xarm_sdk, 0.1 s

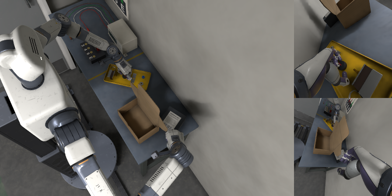R 420 -383 1073, 0 0 -100, 46 89 0, 24, tips 15 27 124, 21 66 125, 5 66 125, -12 67 122, -27 69 109. L 488 189 799, 0 0 -100, -30 95 0, 24, tips 16 -19 106, 17 -74 107, 6 -43 74, -10 -40 66, -21 -39 60. Base. Camera 147 -582 2230, 24 36 -90, 84 -54 2
right.set_servo_cartesian([419.5, -383.1, 1073.5, 179.9, 0.0, 152.9])
right.set_gripper_position(214)
right.move_thumb(15.4, 27.0, 123.9)
right.move_index(20.9, 66.1, 125.2)
right.move_middle(4.5, 66.2, 124.9)
right.move_ring(-12.4, 66.8, 122.0)
right.move_little(-27.3, 68.6, 109.5)
left.set_servo_cartesian([487.8, 189.4, 799.1, -179.9, -0.1, -162.6])
left.set_gripper_position(215)
left.move_thumb(15.8, -19.2, 106.1)
left.move_index(16.6, -73.8, 106.7)
left.move_middle(6.0, -43.2, 74.0)
left.move_ring(-9.7, -40.3, 66.1)
left.move_little(-21.3, -38.9, 59.9)
base.move(0.0, 0.0, 0.0)

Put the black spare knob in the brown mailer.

right.set_servo_cartesian([420.6, -383.0, 1073.1, 179.9, 0.0, 152.9])
right.set_gripper_position(213)
right.move_thumb(15.4, 27.1, 123.9)
right.move_index(20.9, 66.0, 125.1)
right.move_middle(4.6, 66.2, 124.8)
right.move_ring(-12.3, 66.7, 122.1)
right.move_little(-27.3, 68.8, 109.5)
left.set_servo_cartesian([487.4, 189.9, 796.2, -180.0, -0.2, -162.7])
left.set_gripper_position(213)
left.move_thumb(16.8, -21.1, 106.3)
left.move_index(16.7, -72.8, 107.7)
left.move_middle(6.8, -43.2, 74.5)
left.move_ring(-10.6, -39.9, 66.2)
left.move_little(-21.0, -39.6, 59.5)
base.move(0.0, 0.1, 0.0)
